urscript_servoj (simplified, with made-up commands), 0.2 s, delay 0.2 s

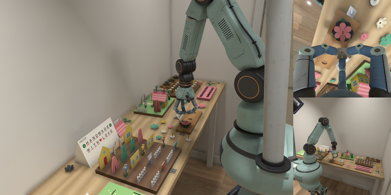R joints 29 24 132 11 17 -39, 300 -174 75, 1 0 -100, 100 0 1, 26, tips 0 -21 132, 18 11 132, -18 11 132. Torso joints 291. Base. Camera -28 827 616, 44 -81 -39, -89 -46 -5
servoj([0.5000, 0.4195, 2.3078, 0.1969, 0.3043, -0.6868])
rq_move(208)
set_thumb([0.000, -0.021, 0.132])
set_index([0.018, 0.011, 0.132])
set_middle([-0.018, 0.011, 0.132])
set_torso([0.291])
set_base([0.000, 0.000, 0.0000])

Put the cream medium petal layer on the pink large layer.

servoj([0.4786, 0.4132, 2.3333, 0.1984, 0.2841, -0.6651])
rq_move(235)
set_thumb([0.000, -0.020, 0.131])
set_index([0.017, 0.010, 0.131])
set_middle([-0.016, 0.010, 0.131])
